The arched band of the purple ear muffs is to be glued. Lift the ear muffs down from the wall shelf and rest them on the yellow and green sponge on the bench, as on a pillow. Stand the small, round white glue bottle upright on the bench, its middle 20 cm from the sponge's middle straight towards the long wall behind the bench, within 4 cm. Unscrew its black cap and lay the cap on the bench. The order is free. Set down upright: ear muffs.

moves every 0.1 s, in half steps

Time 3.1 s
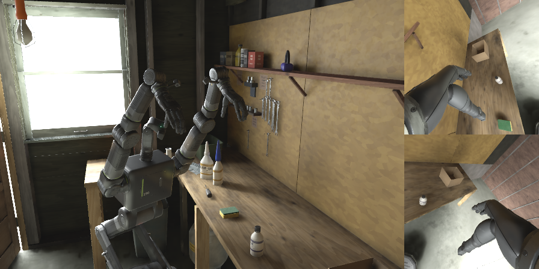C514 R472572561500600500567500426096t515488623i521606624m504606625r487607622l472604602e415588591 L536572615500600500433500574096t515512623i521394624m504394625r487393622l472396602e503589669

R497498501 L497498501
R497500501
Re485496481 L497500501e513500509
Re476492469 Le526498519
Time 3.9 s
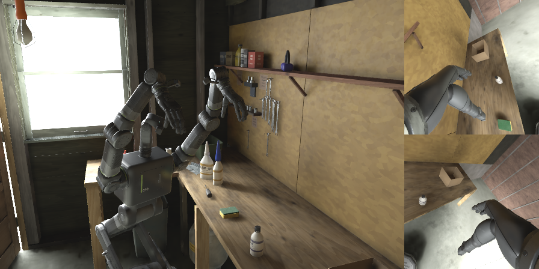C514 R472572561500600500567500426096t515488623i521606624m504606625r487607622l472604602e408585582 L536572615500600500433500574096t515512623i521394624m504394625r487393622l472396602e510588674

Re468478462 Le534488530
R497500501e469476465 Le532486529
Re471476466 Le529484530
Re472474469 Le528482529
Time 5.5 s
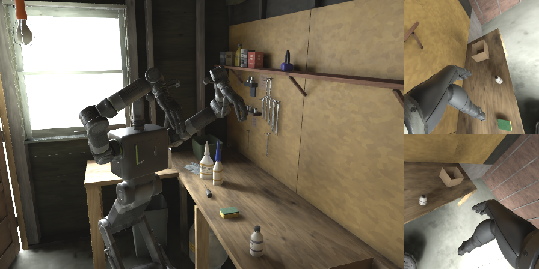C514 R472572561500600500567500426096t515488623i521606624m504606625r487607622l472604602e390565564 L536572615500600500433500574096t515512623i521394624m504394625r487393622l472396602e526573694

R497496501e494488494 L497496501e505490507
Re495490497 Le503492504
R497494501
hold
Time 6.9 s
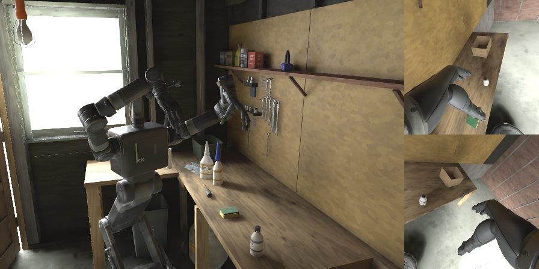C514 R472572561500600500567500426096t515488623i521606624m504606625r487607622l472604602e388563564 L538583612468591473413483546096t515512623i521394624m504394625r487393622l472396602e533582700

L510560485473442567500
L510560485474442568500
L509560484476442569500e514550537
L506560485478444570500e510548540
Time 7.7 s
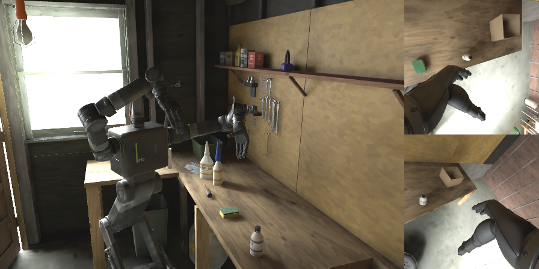C514 R472572561500600500567500426096t515488623i521606624m504606625r487607622l472604602e388563564 L541606603453527416449414501096t515512623i521394624m504394625r487393622l472396602e538602714

L500556487486452576500
L499556486485454578500
L498554487485456578500
L498554487486456579500
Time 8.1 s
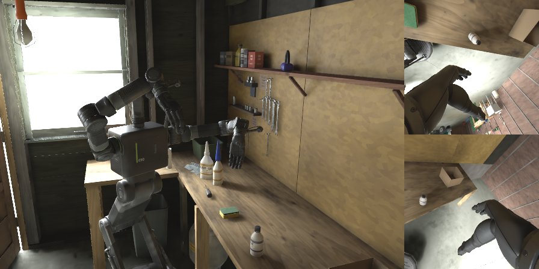C514 R472572561500600500567500426096t515488623i521606624m504606625r487607622l472604602e388563564 L543616600477497403501400502096t515512623i521394624m504394625r487393622l472396602e537611720

L496554486485458581500
L497552485484458580500
L497552485483460582500e495526518
L500548484481460581500
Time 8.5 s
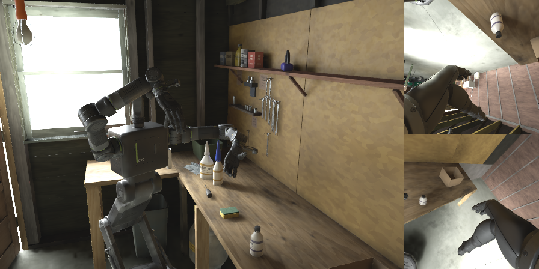C514 R472572561500600500567500426096t515488623i521606624m504606625r487607622l472604602e388563564 L544625597507484402546413517096t515512623i521394624m504394625r487393622l472396602e536617724

L500548484479462580500
L500548484477462579500
L501546482477462579500
L502546480476462578500
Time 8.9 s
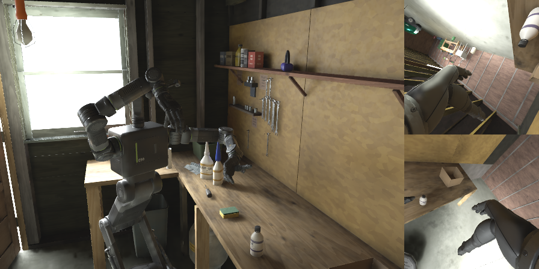C514 R472572561500600500567500426096t515488623i521606624m504606625r487607622l472604602e388563564 L546637594546486412578459547096t515512623i521394624m504394625r487393622l472396602e536624724

L503546481473464579500
L504546484471464578500
L506544485471464578500
L503544486470464579500
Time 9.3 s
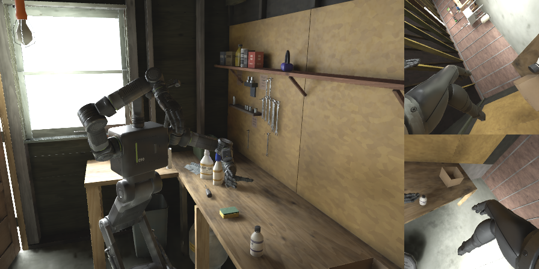C514 R472572561500600500567500426096t515488623i521606624m504606625r487607622l472604602e388563564 L548646591568501426574507567096t515512623i521394624m504394625r487393622l472396602e533644720

L505546487469466579500
L507546488467468578500e453600465
L508544490467470578500
L509544491466470579500
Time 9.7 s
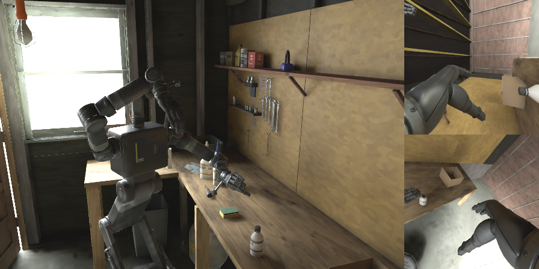C514 R472572561500600500567500426096t515488623i521606624m504606625r487607622l472604602e388563564 L551657589575528440539555574096t515512623i521394624m504394625r487393622l472396602e524663713

L512544495463472580500
L512544495461474579500
R497498501 L513542498461476576500
L513542498458478577500e433558461
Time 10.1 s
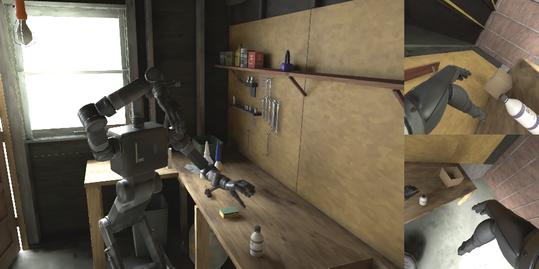C514 R472572561500600500567500426096t515488623i521606624m504606625r487607622l472604602e388563564 L553668588560555442480581556096t515512623i521394624m504394625r487393622l472396602e510679706

L514542499456478576500e432550463
L514542499454478575500e431546460
L512540500451480573500e426544460
L511540501447480571500e425540459
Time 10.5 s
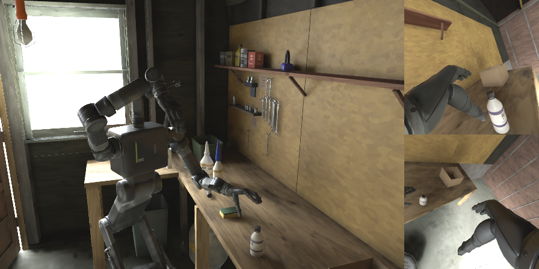C514 R472572561500600500567500426096t515488623i521606624m504606625r487607622l472604602e389563564 L555677587538561430433570525096t515512623i521394624m504394625r487393622l472396602e497688698

L510540503446480571500e428530461
L510538503445480568500e453518474
L508538502443480567500e473508487
L507536504442478564500e486506497
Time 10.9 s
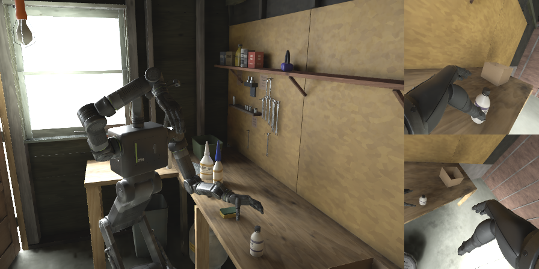C514 R472572561500600500567500426096t515488623i521606624m504606625r487607622l472604602e388563564 L557685586522545413406533493096t515512623i521394624m504394625r487393622l472396602e486693693

L503528504451482553500e489504499
L501520503463486539500e495502502
L500508500478492520500e499500502
hold
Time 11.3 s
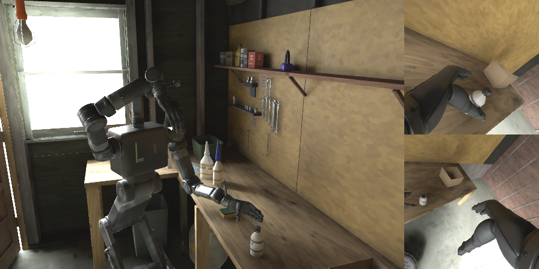C514 R472572561500600500567500426096t515488623i521606624m504606625r487607622l472604602e388563564 L557689586521526406402501479096t515512623i521394624m504394625r487393622l472396602e485693693

L499498502
hold
L499498502
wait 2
L497496501
L497494501
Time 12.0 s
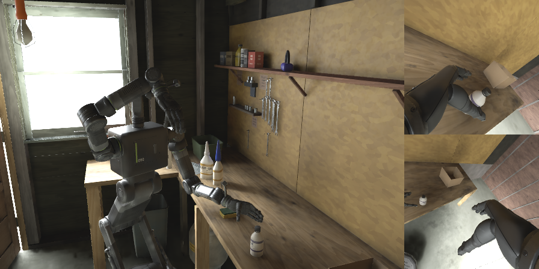C514 R472572561500600500567500426096t515488623i521606624m504606625r487607622l472604602e388563564 L557689586521526406402501479096t515512623i521394624m504394625r487393622l472396602e485693693

hold
hold
hold
L502514492t500495501i500505501m500506500r500506500l500504502e506498497
L506532481t500489501i500511501m500511500r500511500l500508504e512494491
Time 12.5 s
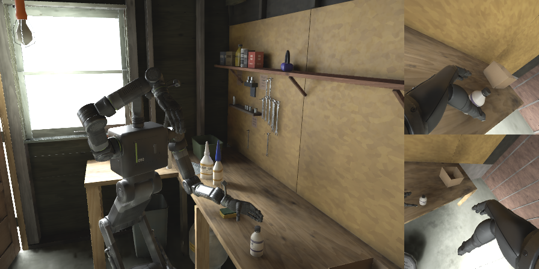C514 R472572561500600500567500426096t515488623i521606624m504606625r487607622l472604602e389563564 L557690586521526406402501479096t515511623i521395625m504395625r487394622l472396603e485693693

L512552470501502503500t500489501i500512501m500512500r500512500l500508504e516492479
L513560464t500494500i500505500m500505500r500505500e507492467
L513558459t500496500i500504500m500505500r500505500l501504502e495494451
L511548456t500493501i500503500m500502500r500503500e487494440
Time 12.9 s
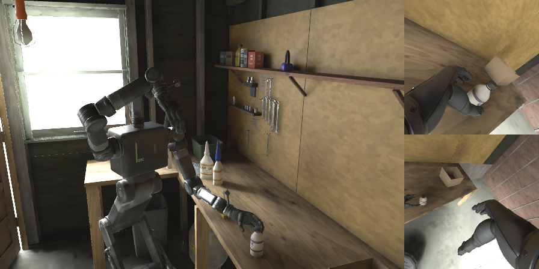C514 R472572561500600500567500426096t515488623i521606624m504606625r487607622l472604602e388563564 L560701579520526405402500480079t515500624i521406626m504405625r488405622l472404607e487692686

L511534456t500498500i500501500r500502500e487490436
L510522457t500495500i500502500m500501500r500501500e491488441
L508512465t500502500i500500499e495488451
L504508475i500500499e495490463
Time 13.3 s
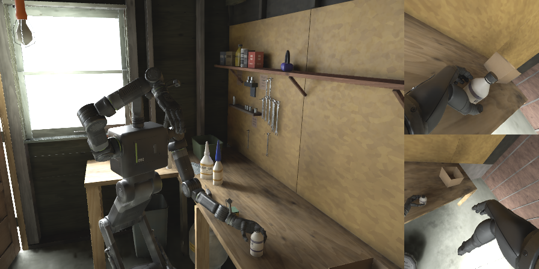C514 R472572560500600500567500426096t515488623i521606624m504606625r487607622l472604602e388563564 L562706571519526405402500480072t515496625i521409626m504408625r488407622l473406608e485689675

L502502488i500499500e497494480
Le499496493
hold
hold
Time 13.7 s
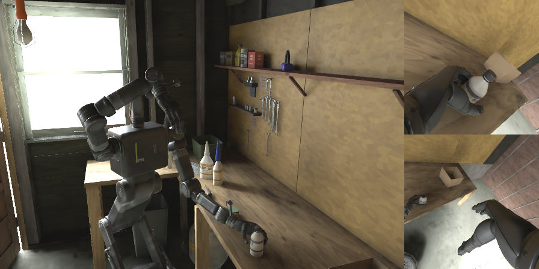C514 R472572561500600500567500426096t515488623i521606624m504606625r487607622l472604602e388563564 L562707568520526405402499480075t515498625i521408625m504408625r488408622l473406608e484689672

L499498502
R503512504500504500500t500505501i500495501m500494500r500495500l500496502 L500500500t500497500i500505500m500505500r500505500l500504502
R507534508500514500500t500511501i500489501m500489500r500489500l500492504 L502504496
R511562513500524500500t500511501i500488501m500488500r500488500l500492504 L503506495i500505500m500505500r500505500
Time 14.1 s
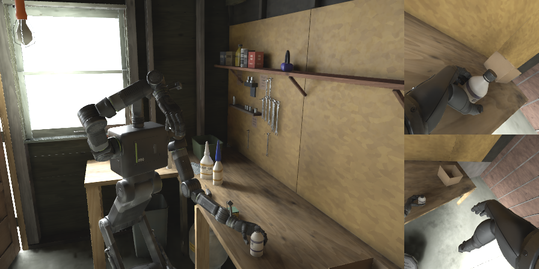C514 R473577561500600500563500422087t515495624i521597626m504599625r488599622l472599605e389563563 L563708568520526406402500480069t515496625i521412625m504412625r488412622l473410609e484688671

R515584518500532500500t500513500i500488500m500488500r500488500 Lt500497500i500505500m500505500r500505500l500506500
R519596519500536500500t500512500i500489500m500488500r500488500l501494503 Li500505500m500505500r500505500l500505500
R520600522500538500500t500512500i500489500m500488500r500488500l501490503 Lt500497500i500505500m500505500r500505500l500505500
R520600522500538500500t500513500i500489500m500488500r500488500l500486502 Lt500497500i500505500m500505500r500505500l500505500
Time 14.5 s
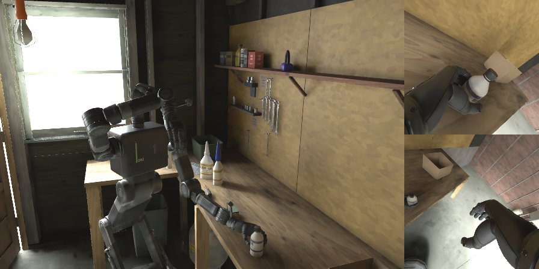C514 R477596565500600500542500409059t515510624i521583626m504584625r488584622l473589609e393566562 L563709567520526406402499479061t515493625i521418625m504417625r488418622l473416609e484688670

R519600519500538500500t500512500i500489500m500488500r500488500l500485501 Li500505500m500505500r500505500l500505500
R519600519500540500500t500506500i500497500m500499500r500495500l500493500 Lt500497500i500505500m500505500r500505500l500505500
R519602519500540500500t500498500i500499500m500499500l500499500e551510514 Lt500497500i500505500m500505500r500505500l500505500
R521602520500538500500t500502500i500497500m500497500r500498500l500498500e554502523 Lt500497500i500505500m500505500r500505500l500505500
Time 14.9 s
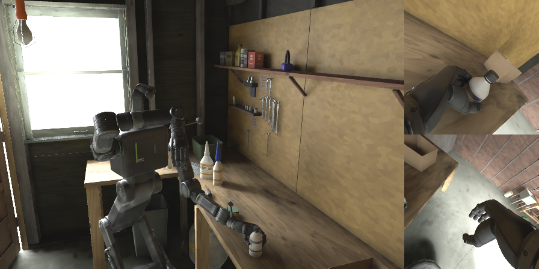C514 R481617568500600500516500401047t515516624i521577626m504578625r488577622l472579609e403570562 L563709567520526406402500479053t515491625i521423625m504423626r488423622l473423609e484688670

R521600520498538499500t500507499i500494499m500496499e558510523 Lt500501500i501500500m500501500r499500500l500504500
R519600519498538499500t501519496i500489498m500494498 L499496502t500489499i500504499m500502499r500501500
R517600519500540500500t500501500i500499500m500499500 Lt501477497i500509498m500504498r500502500
R520600518501540498500 Lt502469495i499514497m500507498r501504499
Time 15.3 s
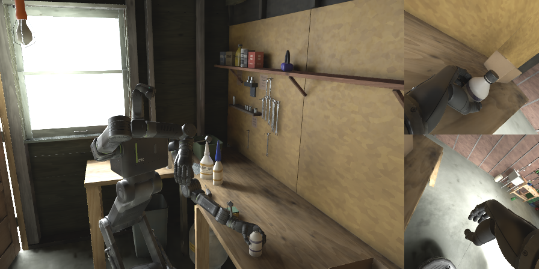C514 R485635571500600500492500400027t516529622i521569624m504573624r488574622l472577609e415575566 L563709568520526406402499480051t515490625i521425625m504423625r487423622l473426609e484688671

R520600518501538498500i500505501 Lr500505499
R519602519500538500500 L499490502t502470494i499517497m500511498l500504500
R519600519500538500500 L499480502i500518497
R517590519500534500500 L497464501
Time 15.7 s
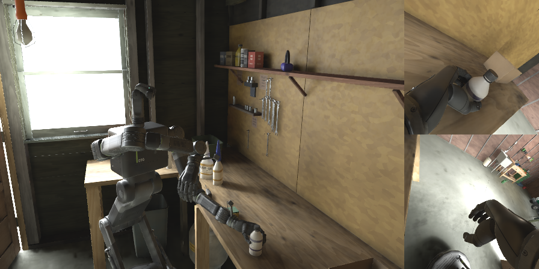C514 R490658575500600500463500407039t515520624i521574625m504574625r488574622l472577609e428586569 L563707568520526406402499479047t515487624i521426625m504424625r487424621l472429609e485688671

R513570514500528500500e542566511 L496450500t501471494r501505499
R506542510500534500500e529572502 L480448503
R500518504501556498500e528590499 L453454506498504499500
R496504500501582498500e529566514 L426468510500506500500e492514523
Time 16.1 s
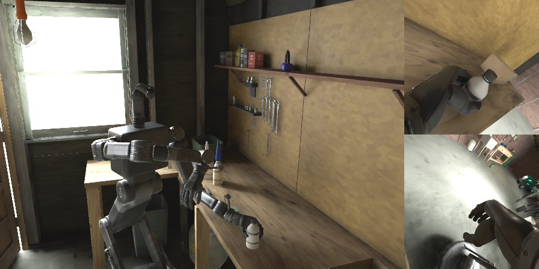C514 R492666577500600500437500423039t515520624i521574625m504574625r488574622l472577609e435601571 L558698568518526405402499481047t515487624i521426626m504424625r487424621l472430609e486689676

R495500497500602500500e534526534 L410480510499506497500e476520544
R497496501498610499500e535496544 L402490513499506497500e472520544
R497498501498612499500e528496540 L399498513500508500500e468522542
R497496501500612500500e520502527 L400492512500508500500e478514540
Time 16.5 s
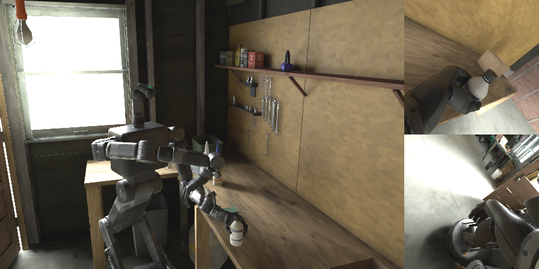C514 R492666577500600499401500487039t515520624i521574625m504574625r488574622l472577609e441604578 L539697571514526405401500485047t515487624i521426626m504424625r487424621l472430609e481693685

R496498498501612498500 L400494512500508500500e475512537
R498496499501612498500 L400496512498508499500e464512533
R496498498501614498500e474544456 L398496511498508499500e452514526
R496498500500612500500 L398496511500506500500e454512525
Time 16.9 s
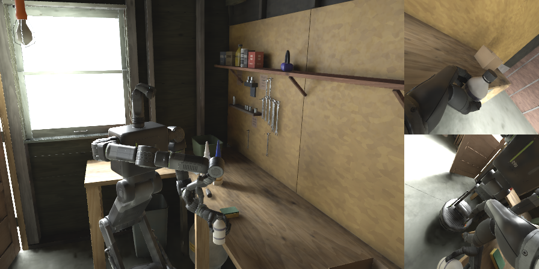C514 R492666577500600500415501553039t515520624i521574625m504574625r488574622l472577609e440608575 L521697573510526404401500489047t515487624i521426626m504424625r487424621l472430609e473696692

R494500499500612500500 L400494512500506500500e474508527
R496496500500614500500 L400494512500508500500e477504526
R497498501501614498500 L404496514498508499500e467504523
R497496501501614498500e397496421 L411496513498506499500e458504518
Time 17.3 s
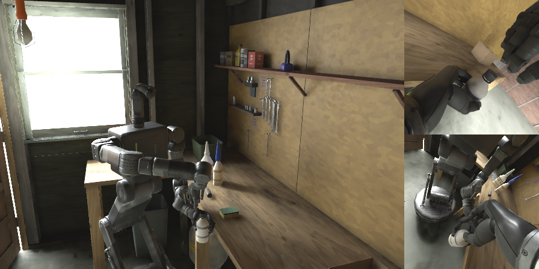C514 R492666576500600499476501597039t515520624i521574625m504574625r488574622l472577609e426610561 L502696576506526404400500494047t515487624i521426626m504424625r487424621l472430609e467697697

R496496503501614498500 L429496509500504500500
R496496503501606498500 L454494505500504500500
R499498502499596497500
R501498503499570497500 L496498503
